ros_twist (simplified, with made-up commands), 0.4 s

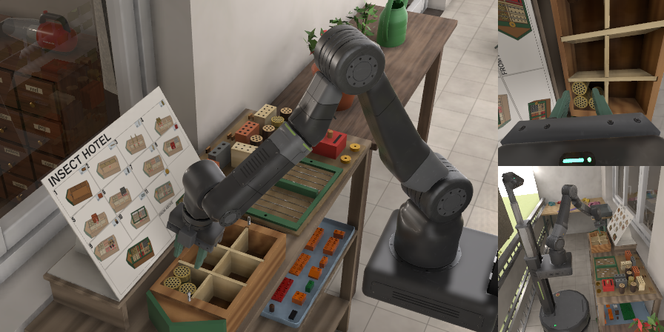R 509 325 959, 24 -1 -97, -97 4 -24, 42. Base. Camera -94 1282 1995, 35 -74 -58, -90 -43 0

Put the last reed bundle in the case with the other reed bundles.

twist: {linear: {x: 0.010, y: -0.210, z: 0.026}, angular: {x: 0.06, y: 0.07, z: -0.24}}
gripper: {position: 0.047}
cmd_vel: {linear: {x: 0.000, y: 0.000}, angular: {z: 0.000}}
